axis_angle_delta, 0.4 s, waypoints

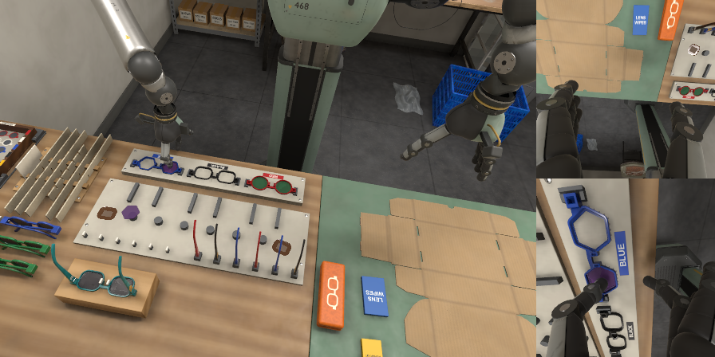R 349 -370 31, 3 0 -100, -100 2 -3, 51, tips 0 -36 146, 23 102 130, 0 33 147, -23 100 132. L 486 291 326, 0 0 -100, 0 -100 0, 126, tips 0 76 145, 23 -74 147, 0 -74 147, -23 -74 147. Base. Camera 992 -34 815, -61 -4 -79, -16 98 8

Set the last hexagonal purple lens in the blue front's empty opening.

right position: 5.5 -1.2 2.7; rotation: 0.01 0.54 0.84 3.8; gripper: 5.4; thumb: 0.0 -0.1 -0.1; index: 0.0 0.0 0.0; middle: 0.0 0.1 0.0; ring: 0.0 0.3 -0.3
left position: 0.0 -0.1 0.1
base: 0.0 0.0 0.0
